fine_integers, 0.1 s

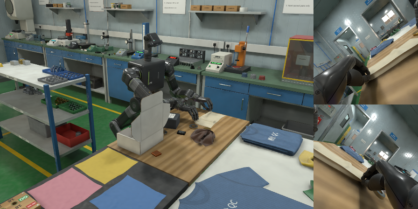R 488 27 849, 63 4 -78, 78 5 63, 0, tips 14 42 125, 22 52 126, 4 51 125, -13 48 121, -28 50 109. L 476 241 849, 63 4 -78, -78 -4 -63, 0, tips 16 -42 125, 22 -54 125, 4 -50 125, -13 -47 122, -28 -49 109. Base. Camera 1434 -1524 1659, -61 70 -36, 75 66 1
48799,2655,84892,17782,18903,6660,0,1436,4247,12462,2165,5231,12590,372,5071,12506,-1268,4778,12130,-2775,4955,10950,47647,24099,84894,-18700,17715,-6247,0,1639,-4202,12475,2169,-5450,12545,377,-5005,12550,-1272,-4724,12190,-2784,-4922,10916,0,0,0

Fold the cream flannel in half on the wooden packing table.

48796,2645,84890,17780,18898,6662,671,1536,3247,12362,2065,6331,12590,372,6171,12506,-1268,6178,12230,-2775,6355,10950,47651,24114,84892,-18696,17713,-6238,649,1539,-3202,12475,2069,-6150,12545,377,-6205,12550,-1272,-5924,12190,-2784,-6122,10916,1,4,0
